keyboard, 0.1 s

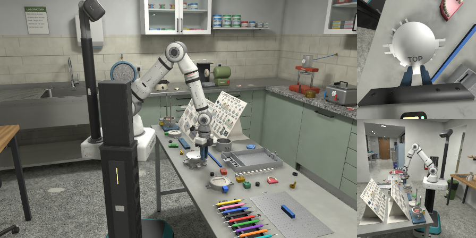R 140 652 1376, 1 100 0, 62 0 78, 22. Base. Camera 713, 0 30 95, 100 0 0

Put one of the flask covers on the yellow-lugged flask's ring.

> a5 r14 w13 e3 x21
